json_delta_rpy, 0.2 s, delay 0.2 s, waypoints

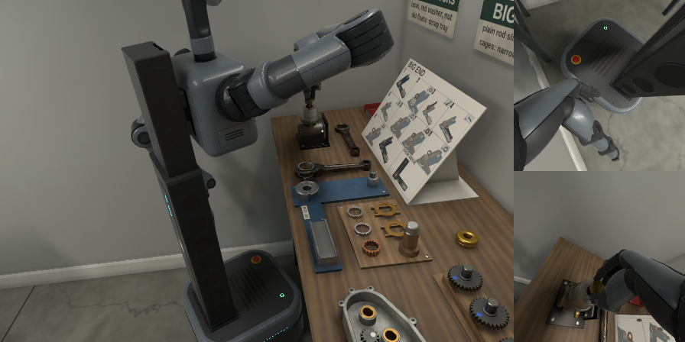R 389 -13 1027, 0 -2 -100, 65 76 -1, 21, tips 17 29 123, 25 66 124, 6 66 124, -14 43 56. L -62 238 469, -75 -5 -66, -62 42 67, 96, tips 17 13 122, 29 -106 123, 6 -107 125, -18 -107 121. Base. Camera -265 -980 1501, 34 77 -54, 88 -46 -12

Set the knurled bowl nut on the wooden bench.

{"right": {"position": {"x": 17.3, "y": 7.2, "z": 20.6}, "rotation": {"roll": 0.7, "pitch": 0.4, "yaw": 1.0}, "grip": 0.06, "thumb": {"thumb_x": 3.0, "thumb_y": 15.0, "thumb_z": -4.5}, "index": {"index_x": -1.0, "index_y": -7.5, "index_z": -2.5}, "middle": {"middle_x": 0.0, "middle_y": -6.5, "middle_z": -2.5}, "ring": {"ring_x": 0.1, "ring_y": 0.0, "ring_z": -0.1}}, "left": {"position": {"x": 0.3, "y": 0.3, "z": -0.4}, "rotation": {"roll": -0.1, "pitch": 0.5, "yaw": 0.5}}, "base": {"forward": -0.1, "left": 0.0, "turn_left": 0.0}}
